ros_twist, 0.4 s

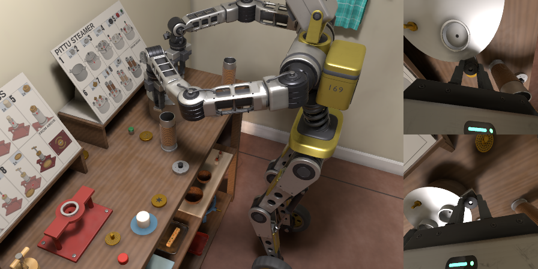R 558 -38 121, 0 0 -100, -30 -95 0, 29. L 539 176 120, 0 0 -100, -87 50 0, 29. Base. Camera -80 1208 1051, 29 -68 -68, -92 -40 1

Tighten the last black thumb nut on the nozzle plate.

right_twist: {linear: {x: 0.000, y: 0.000, z: 0.000}, angular: {x: 0.00, y: 0.00, z: -1.97}}
right_gripper: {position: 0.021}
left_twist: {linear: {x: 0.001, y: 0.000, z: -0.001}, angular: {x: 0.02, y: -0.02, z: -2.03}}
left_gripper: {position: 0.021}
cmd_vel: {linear: {x: 0.000, y: 0.000}, angular: {z: 0.000}}
